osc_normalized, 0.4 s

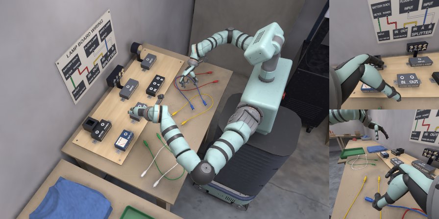R 392 30 1005, -51 48 -71, 69 72 0, 33, tips 13 8 94, 13 69 94, 5 37 63. L 518 332 1080, 23 -52 -82, -91 -41 0, 81, tips 13 10 103, 18 -89 104, 3 -89 105. Base. Camera 91 931 2120, 26 -51 -82, -89 -45 0

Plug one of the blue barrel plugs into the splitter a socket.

[-0.046, 0.046, -0.419, 0.000, 0.000, 0.000, 0.41, 0.001, 0.032, -0.007, 0.004, -0.021, -0.006, 0.000, 0.005, -0.011, 0.000, 0.000, 0.000, 0.000, 0.000, 0.000, -1.00, 0.000, 0.000, 0.000, 0.000, 0.000, 0.000, 0.000, 0.000, 0.000, 0.000, 0.000, 0.000]
